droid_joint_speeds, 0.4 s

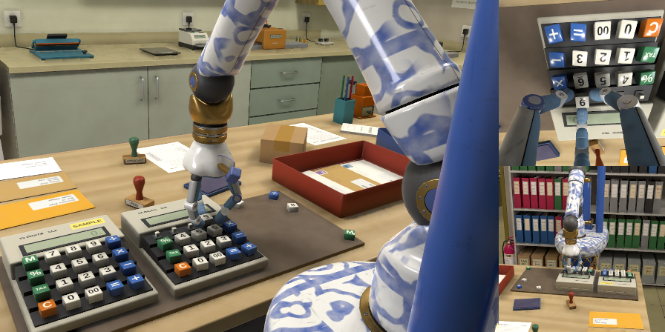R joints -20 33 -11 110 10 38 -59, 492 87 72, 1 1 -100, 47 88 1, 27, tips 0 -23 146, 19 11 146, -17 10 145. Torso joints 531. Base. Camera -241 437 487, 80 -48 -36, -49 -87 6

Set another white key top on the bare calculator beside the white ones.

[0.02, -0.06, -0.02, -0.02, -0.01, 0.08, 0.02, 0.78, 0.000, 0.000, 0.000, 0.000, 0.000, 0.000, -0.005, 0.002, 0.002, 0.000, 0.000, 0.000, 0.000]
